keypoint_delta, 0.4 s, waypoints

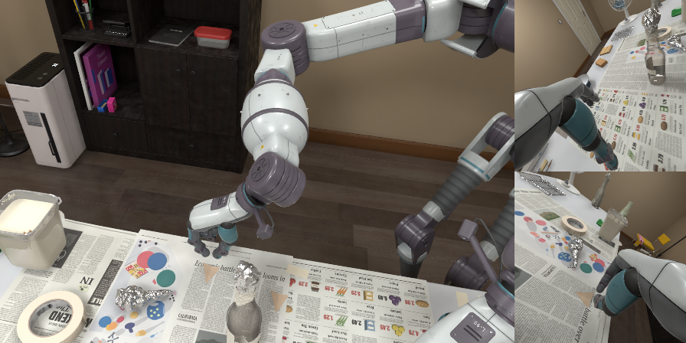R -63 712 555, -4 100 0, -98 -4 18, 0, tips 22 44 151, 25 69 152, 8 54 90. L 265 591 240, 0 100 0, 81 0 58, 119, tips 21 13 152, 30 -130 154, 6 -130 154. Camera 766, 4 65 76, 100 -5 0

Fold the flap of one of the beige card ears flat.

R497519498511500497489499501t500493502i498511503m500501503 L500500500
